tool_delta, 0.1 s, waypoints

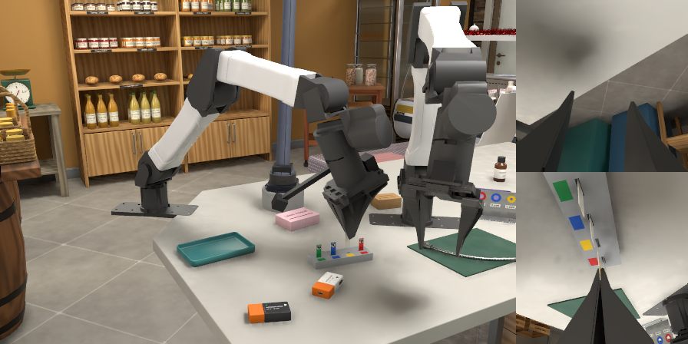R 158 345 821, 42 90 11, -29 1 96, 0. L 264 305 671, -21 92 -33, 87 2 -50, 48. Camera 397, 0 27 96, 100 2 0

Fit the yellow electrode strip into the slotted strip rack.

R504502507500499501500 L501500500500500500500
